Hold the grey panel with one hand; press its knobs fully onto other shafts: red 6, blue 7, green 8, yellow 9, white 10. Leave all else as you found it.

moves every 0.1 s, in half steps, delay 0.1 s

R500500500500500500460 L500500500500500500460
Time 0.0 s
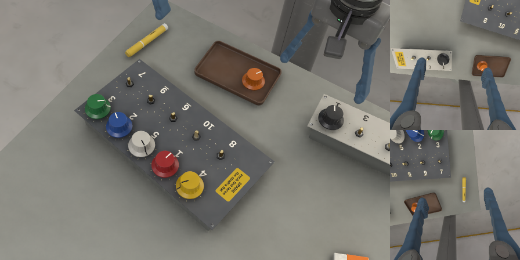C559 R477656412500600500419500559124e456605492 L560656369500600500419500558124e643602370

R501502490498498500460 L492502497502500502460
R506504475496496502460 L481504491505498508460
R514510443490492503500 L457512481509496515500
R523516406482486505500 L430518471516494527460
R531522373476482508460 L405526461521492537460
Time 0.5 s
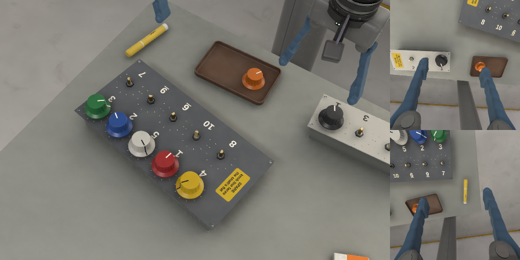C559 R478656409500600498418500557111e457606490 L557656368497600502419496558103e642604370

R535530353473478510460 L388532454523490542460
R539534343471478512460 L382538450525490544460
R541540341469478512500 L378544447525490546460
R540546339469478514500 L378550447526490548460
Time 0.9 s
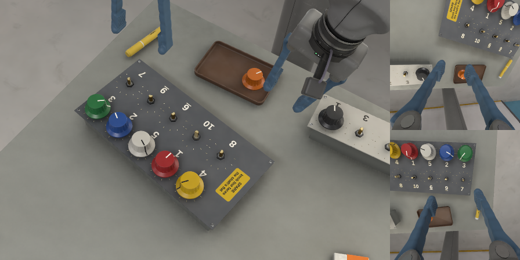C559 R483660388496599486412504548082e466612477 L542661362478596514419474552040e636613370

R540550339469476516500 L378556447526488548500
R539558341469478516500 L380562449526488548500
R537562345469478516500 L384568448523488546500
R532568367473482516500 L400574455519490539500
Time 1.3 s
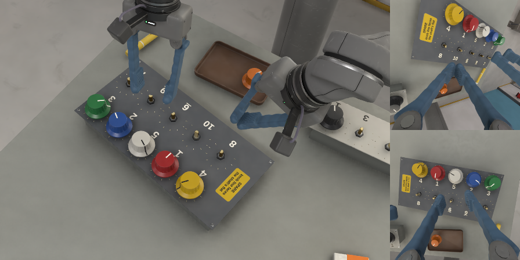C559 R489668363492595471407503536044e480619463 L523669354454585526426447542000e626625373

R525568396479486514500 L423578465514490531500
R515556433485490511500 L450566478
R507536463 L473544490503496512500
L488520495500498506500
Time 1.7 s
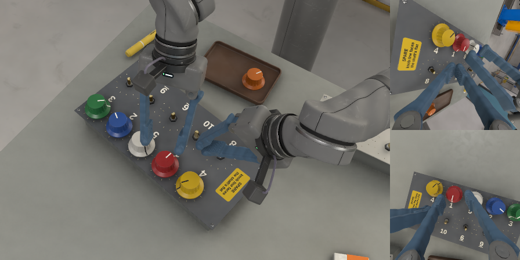C559 R493678346489591461404501528044e494622455 L509680348439572532435431533000e615634378

hold
hold
hold
R500502500 L500504500
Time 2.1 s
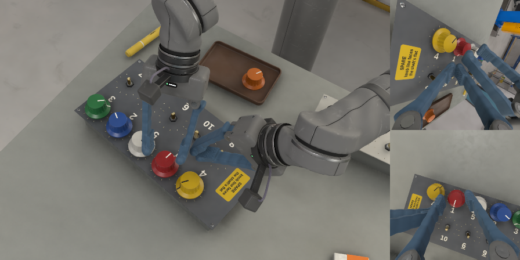C559 R493680343488590458404500527044e495623454 L508683347437571532437429532000e613635379

R500508500 L500528498
R498516500 L500552498
R498522500 L498562500
R500524498 L498556502
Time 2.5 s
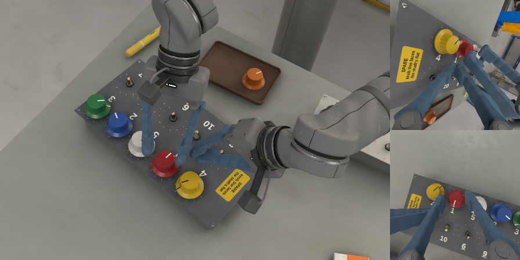C559 R493681344488590458404500527044e495624454 L508686347437571532437429532000e612636380

R500528500 L498544502
R500532500 L498536500
R500526500 L500534500
R498518498
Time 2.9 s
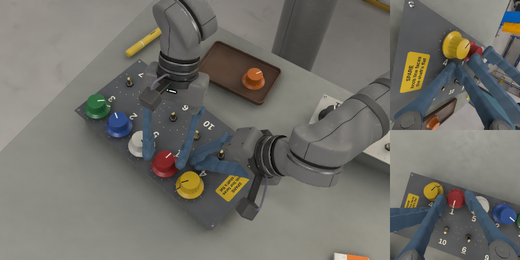C559 R493685344488590458404500527044e496626454 L507691347436570532438429532000e611638381

hold
hold
hold
hold
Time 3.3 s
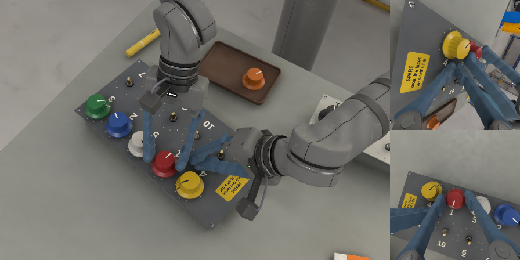C559 R493687344488590458404500527044e497627454 L507691347436570532437429532000e611638381

hold
hold
R498506496
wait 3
R498502496
hold
hold
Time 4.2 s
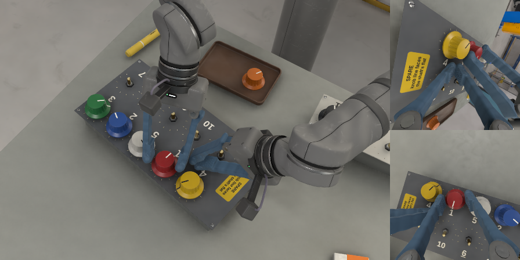C559 R493688344488590458404500527044e497627454 L507691347436570532437429532000e611638381

R500502498500500498460
R500502498500500498460
R498502498500500500460
R498504498500500500500
R498504498500500500466
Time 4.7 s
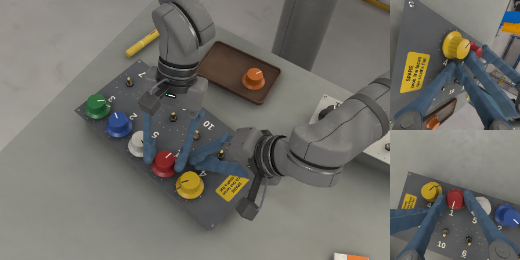C559 R493687343488590458404500527034e497627454 L507691347436570532438429532000e611638381

hold
R498500498
R498488498
R498474498
R498456498
R500444498
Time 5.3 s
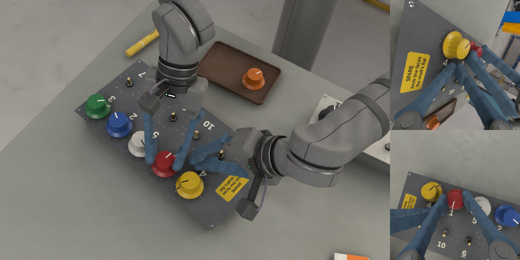C559 R493687343488590458404500527033e497627454 L507691347436570532438429532000e611638381

R500448498
hold
L500534502
hold
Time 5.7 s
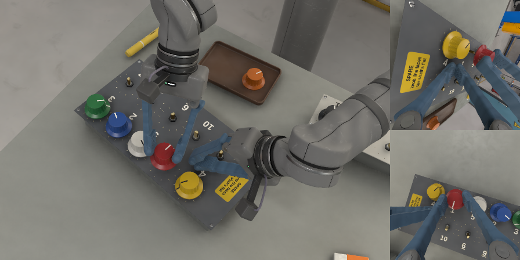C559 R493680343488590457404500527033e495624454 L507691347436570532438429532000e610638381

hold
hold
R499498512500480500500 L500516502
R502494528500456500500 L496498502
R504494550502428500500 L487490509
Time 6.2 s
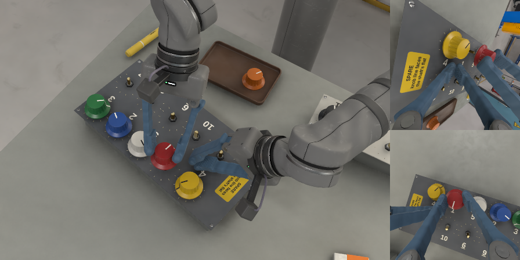C559 R493679344489590457403500525033e495624454 L507691347436570532438429532000e610638381

R507496568502406498500 L471486518
R508498578502394498500 L456488529
R508500582502388498500 L452498532
R510502581502384498500 L462514525
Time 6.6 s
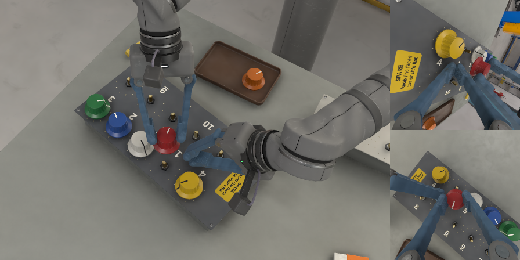C559 R494679353507590457402500482033e484628463 L504690349437571532437429532000e609638382

R510506581502386498500 L477526514
R509512572500396498500 L488530507
R506516558500414498500 L496532502
R505516536500442498500 L498534502
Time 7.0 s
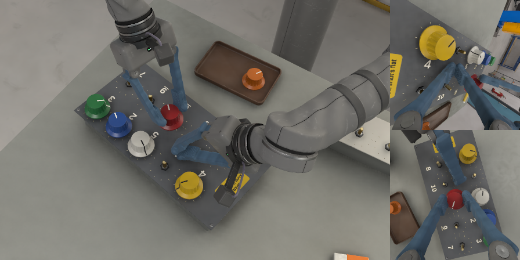C559 R496680365530590470429500430033e480630467 L499691352437570532437429532000e605638383

hold
hold
hold
hold
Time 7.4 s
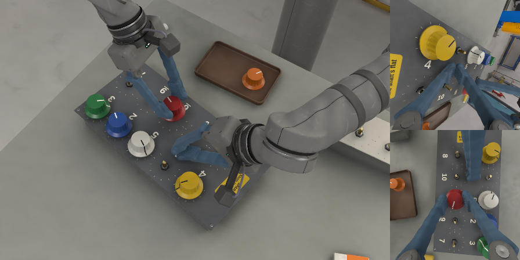C559 R496681370538590478449501414033e481630466 L499691352436570532437429532000e605638383

R498502498
hold
R498508498
R498514498
R498522498
R498528498
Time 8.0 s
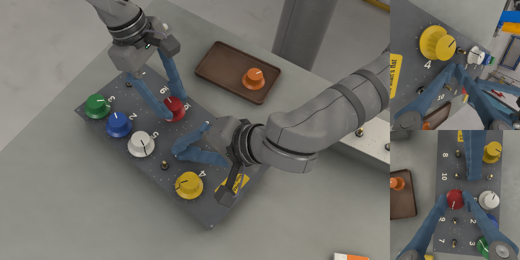C559 R496682370538590478449501414033e481631466 L499691352436570532437429532000e605638383

R498532498
R498536498
R498536498
R498540498
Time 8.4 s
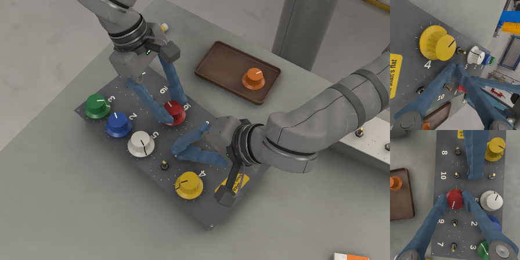C559 R496686370538590478449501414033e482632466 L499691352436570532437429532000e605638383

R498536498
R496532498 L496534502
R496512498
R496500498e494490500
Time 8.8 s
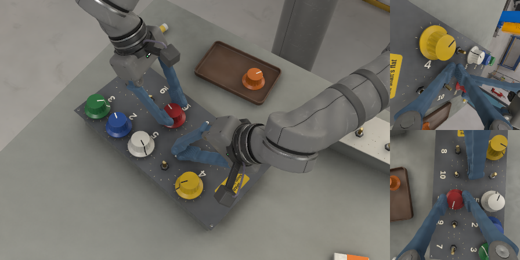C559 R496687370538590478449501414033e483633466 L499691352436570532437429532000e605638383

R496496498
L498534502
R498496498
hold
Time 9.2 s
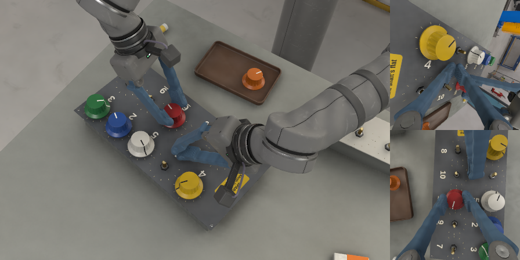C559 R496687370538590478449501414033e482632466 L499691352437570532437429532000e605638383

hold
hold
R498496498502500500511
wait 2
R498498498500500500500
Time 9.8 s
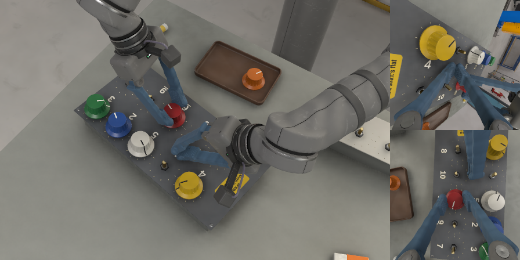C559 R496687370538590479449501414042e482632466 L499691352436570532437429532000e605638383

hold
R498504498
R498496498
R498482498
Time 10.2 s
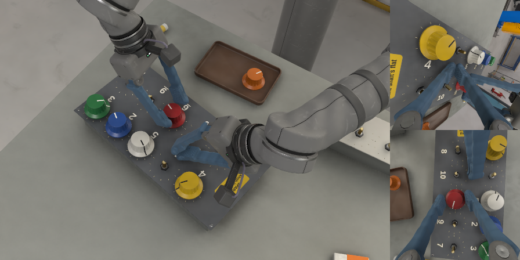C559 R496687370537590479449501414044e482632466 L499691352436570532437429532000e605638383

R492468497502508502500
R484462495506524504500
R457468489513544507500
R422480480515564511500
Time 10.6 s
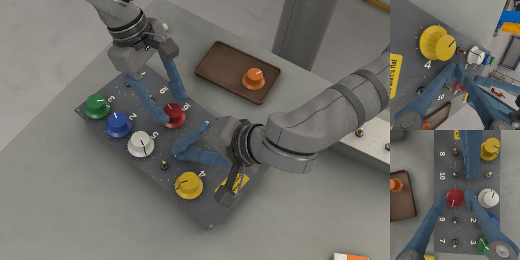C559 R495682369535591478443502418044e481630466 L499691352436570532437429532000e605638383

R392492472515578511500
R373500469513586511500
R384504470509584511500
R412510478507574510500
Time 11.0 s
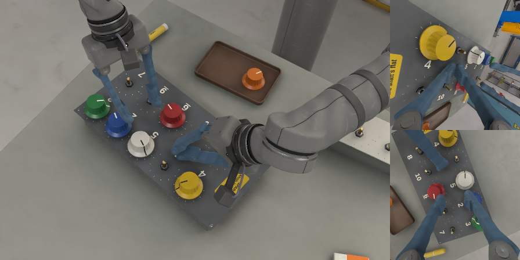C559 R479680366520594474415503447044e480624465 L499691352436570532437429532000e605638383

R447520486503556508500
R473528492
R488536495500516504500
R496540496
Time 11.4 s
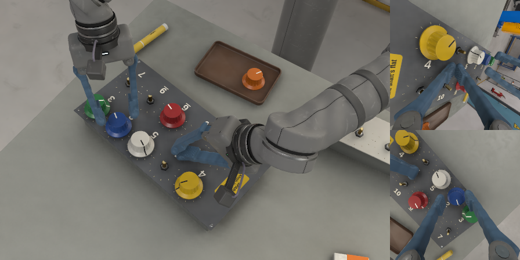C559 R471683364508596472403501474044e480623464 L499691352436570532437429532000e605638383

R498534496
R498524498
hold
hold
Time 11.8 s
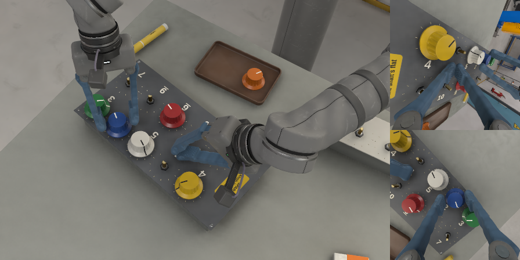C559 R470687364507596472403500476044e482625464 L499691352436570532437429532000e605638383

hold
R498502498
hold
R498502498500500500460
R498502498500500500460
R498502498500500500460
hold
R498502498500500500466
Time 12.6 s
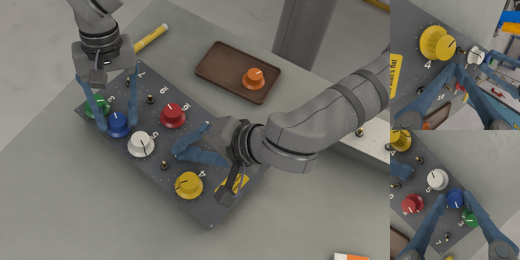C559 R470687364507596472403500475034e481625464 L499691352436570532437429532000e605638383

hold
R498494498
R498480498
R498464498
R500448498
R500444498
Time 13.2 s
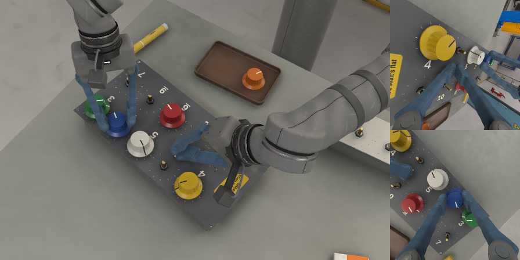C559 R470687364507596472403500475033e481625464 L499691352436570532437429532000e605638383

R500460498
R500490498502500498500 L500534504
hold
hold
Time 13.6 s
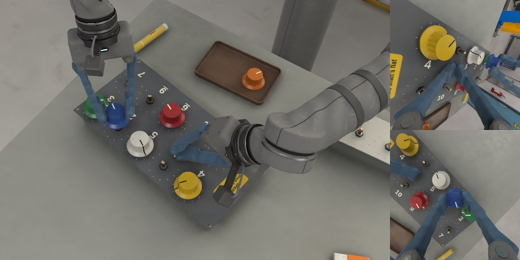C559 R470680364507596472403500476033e480622464 L499691352436570532438429532000e604638383

hold
hold
R499498508500522500500
R499496520500546500500e464506533
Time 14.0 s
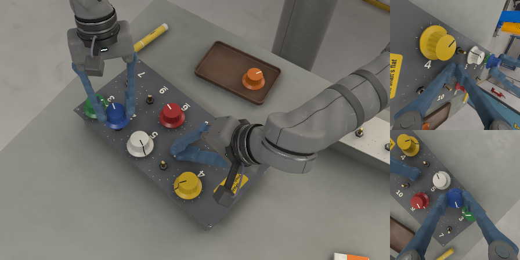C559 R470679364507596472403500476033e480622464 L499691352436570532438429532000e604638384

R500496534500576500500
R501498544500596500500
R504502550502610498500
R504504552502616498500
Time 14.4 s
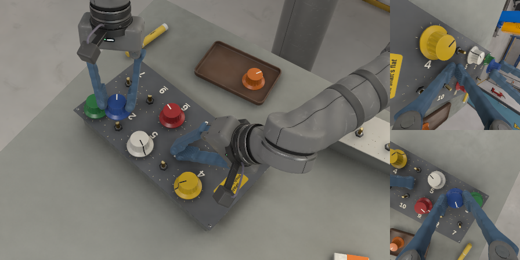C559 R471678369495596471401499515033e474623470 L499691352436570532438429532000e604638384

R502504552502618498500
R504502552500620498500
R502502554500620500500
R502502554500620500500
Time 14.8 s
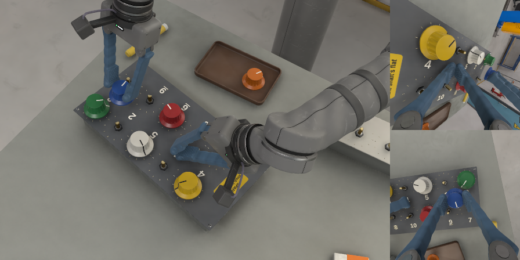C559 R472679377479596479430500571033e471622473 L499691352436570532438429532000e604638384

R502504554502620500500
R502508552502618500500
R503514548502606500500
R503520538502588500500
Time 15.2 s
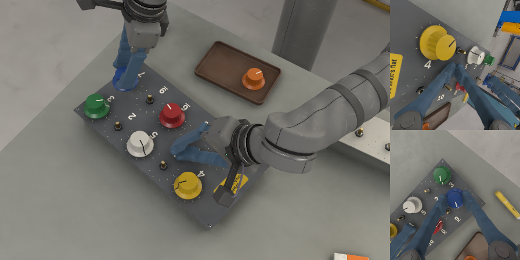C559 R472679386471596496486500599033e472618470 L499691352436570532438429532000e604638384

R500516526500560500500
hold
hold
hold
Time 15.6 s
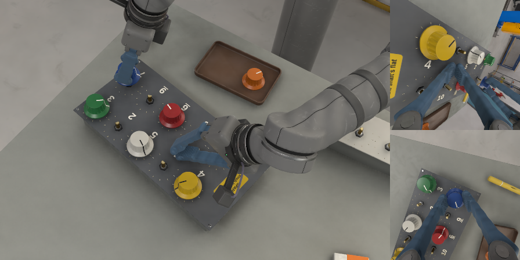C559 R473681390471596505518500598033e474616468 L499691352436570532437429532000e604638384

hold
hold
R498508498
R498514498
R498522498
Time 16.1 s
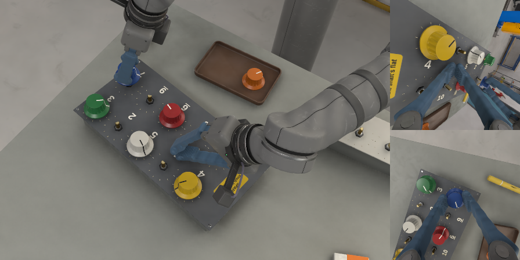C559 R473681390471596505519500598033e474616468 L499691352436570532438429532000e604638384

R498526498
R500532500
R500534500
R500540498
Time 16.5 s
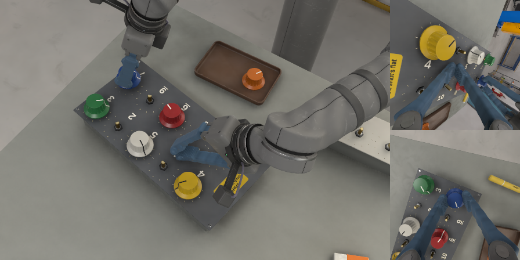C559 R473684391471596506519500598033e474618468 L499691352436570532438429532000e604638384

R500538498
R500534498
hold
R498512498
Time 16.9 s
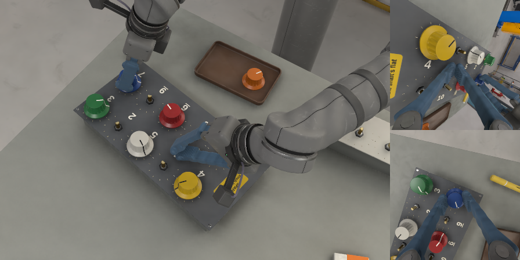C559 R473687391471595506519500598033e475620468 L499691352436570532438429532000e604638384

R498500498
R498496498
hold
hold
hold
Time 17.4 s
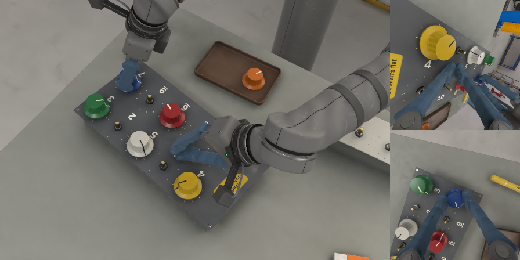C559 R473687391471596506519500598033e475620468 L499691352436570532438429532000e604638384

R500496498500500500511 L502534504
hold
hold
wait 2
R498504498
